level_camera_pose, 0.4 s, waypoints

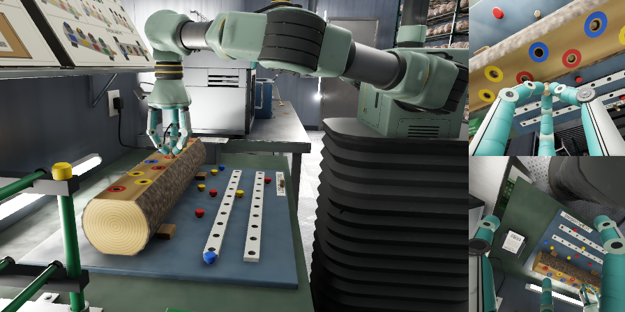R 134 -7 1073, 0 100 0, -10 0 -100, 142, tips 0 -82 147, 71 41 147, -71 41 147. L -135 178 724, 1 100 1, 1 -1 100, 7, tips 0 12 146, 11 -6 146, -10 -6 146. Base. Camera 331, 1 26 97, 100 -2 0
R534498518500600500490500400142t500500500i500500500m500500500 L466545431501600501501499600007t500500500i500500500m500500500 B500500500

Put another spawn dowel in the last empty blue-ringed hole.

L453544436500600499505501600000t500494497i493504496m507504496 B499500500
